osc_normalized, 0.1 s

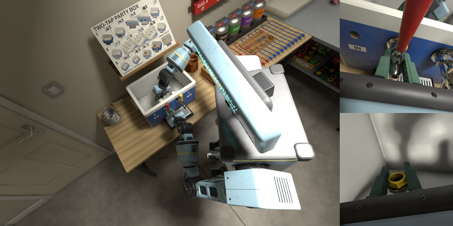R 474 -326 146, 41 28 -87, -70 -51 -49, 31. L 387 -219 163, 55 -75 -37, -80 -60 1, 23. Base. Camera 207 273 1079, 17 -46 -87, -99 -5 -16

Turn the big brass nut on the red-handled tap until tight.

[0.000, 0.000, 0.000, 0.000, 0.000, 0.000, 1.00, 0.000, 0.000, 0.000, 0.000, 0.000, 0.000, 0.99, 0.000, 0.000, 0.000]
